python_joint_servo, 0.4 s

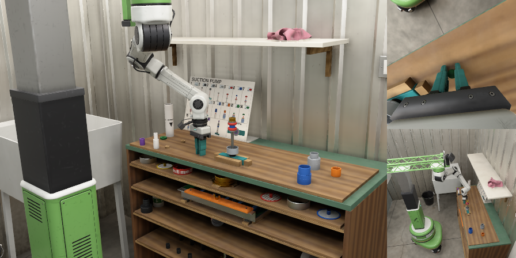R joints -62 78 132 107 -62 -56 -43, 634 65 26, 0 0 -100, 25 97 0, 20. Torso joints 551. Base. Camera -674 -1124 607, 70 66 -26, 68 -73 -3
arm.servo_j([-1.090, 1.359, 2.298, 1.862, -1.085, -0.973, -0.752])
arm.gripper.move(0.020)
torso.move(0.551)
base.move(0.000, 0.000, 0.000)

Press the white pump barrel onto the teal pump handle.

arm.servo_j([-1.089, 1.358, 2.299, 1.861, -1.085, -0.973, -0.752])
arm.gripper.move(0.038)
